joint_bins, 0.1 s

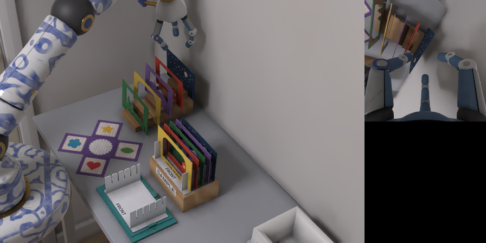R joints -37 50 8 45 -11 76 23, 570 402 1012, 18 5 -98, 92 34 19, 60, tips 0 -38 146, 32 19 146, -33 19 146. Torso joints 501. Base. Camera 267 -954 1888, 18 74 -65, 98 -21 4

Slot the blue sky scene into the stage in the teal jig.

128 130 128 127 128 127 128 106 128 128 128 128 128 128 128 128 128 128 128 128 128
